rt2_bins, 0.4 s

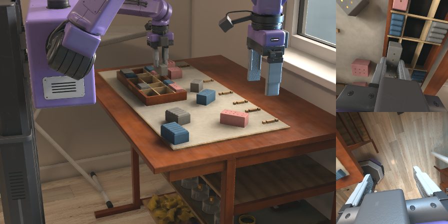R 477 -489 317, 0 0 -100, 0 -100 0, 94. L 429 421 104, 0 0 -100, -99 -17 0, 27. Base. Camera 46 -1490 679, 20 91 -37, 98 -21 -1

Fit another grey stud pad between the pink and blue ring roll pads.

0 128 128 128 128 128 128 0 128 127 128 128 128 129 208 128 128 128
